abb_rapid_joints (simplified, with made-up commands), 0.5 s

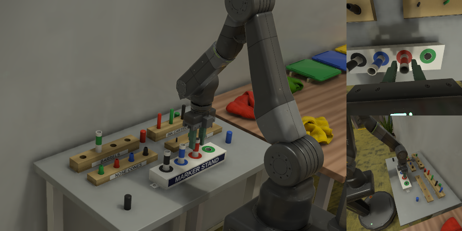R joints 3 37 104 1 39 -4, 464 -88 88, 0 1 -100, 1 -100 -1, 34. Torso joints 492. Base. Camera -517 1135 960, 60 -67 -44, -72 -69 8
MoveAbsJ [3.5,37.4,103.7,0.6,38.9,-4.4], v10, fine, tool0;
g_MoveTo 33.9;
Set_torso [492.0];
Set_base [0.0,0.0,0.0];

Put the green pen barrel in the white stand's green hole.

MoveAbsJ [0.4,32.5,98.9,0.5,48.6,-1.2], v150, fine, tool0;
Set_base [-0.1,0.2,0.0];
